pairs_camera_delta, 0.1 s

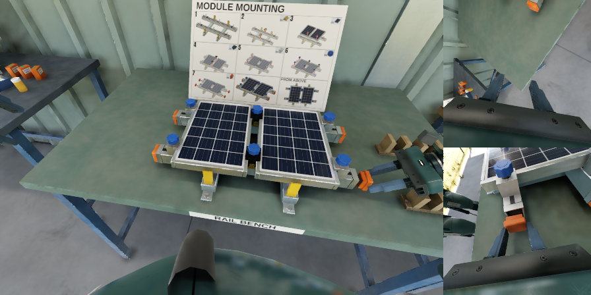R 397 89 543, -76 36 54, 16 -70 69, 39. L -390 -43 377, -5 23 97, 6 97 -23, 54. Base. Head -6 46. Camera 505, 0 -70 -72

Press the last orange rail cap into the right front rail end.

R: position x=-4 y=-1 z=+2 grip=-39 | L: position x=+0 y=+0 z=+0 | base forward=+0 left=+0 turn_left=+0.0
